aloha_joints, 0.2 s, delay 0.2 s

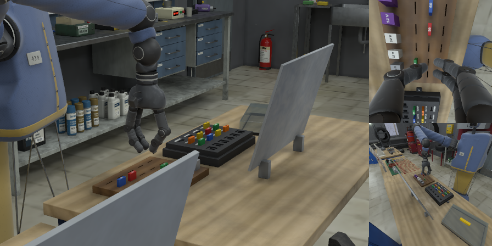R joints 127 50 -125 125 -72 16 -5, 623 -296 94, 0 2 -100, -97 26 1, 12, tips 0 -18 176, 15 17 178, -15 17 178. Torso joints 599. Base. Camera 1141 -1852 624, -25 93 -27, 97 26 1
[2.214, 0.871, -2.189, 2.179, -1.250, 0.273, -0.080, 0.08, 0.000, -0.018, 0.176, 0.015, 0.017, 0.178, -0.015, 0.017, 0.178, 0.599, 0.000, 0.000, 0.000]

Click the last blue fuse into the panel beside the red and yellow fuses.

[2.296, 1.055, -2.277, 2.175, -1.344, 0.243, -0.282, 0.08, 0.000, -0.018, 0.176, 0.015, 0.017, 0.178, -0.015, 0.016, 0.178, 0.598, 0.000, 0.000, 0.000]
